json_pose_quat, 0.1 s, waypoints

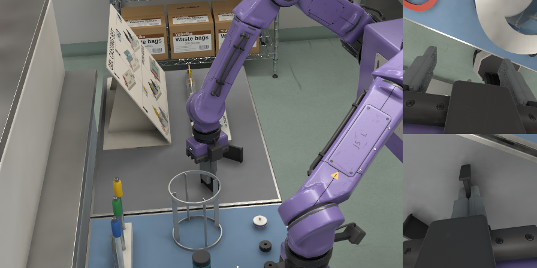R 487 -230 38, 0 0 -100, 97 26 0, 5. L 521 388 225, 0 0 -100, 0 -100 0, 94. Base. Camera 851 1001 1046, -23 -79 -56, -95 30 -4
{"right": {"position": [0.487, -0.230, 0.038], "rotation": [0.001, -0.610, -0.793, 0.000], "gripper": 0.005}, "left": {"position": [0.521, 0.388, 0.225], "rotation": [0.000, 1.000, 0.000, 0.000], "gripper": 0.094}, "base": [0.000, 0.000, 0.000]}

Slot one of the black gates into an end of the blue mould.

{"right": {"position": [0.488, -0.230, 0.044], "rotation": [-0.002, -0.607, -0.795, 0.003], "gripper": 0.000}, "left": {"position": [0.521, 0.387, 0.226]}}
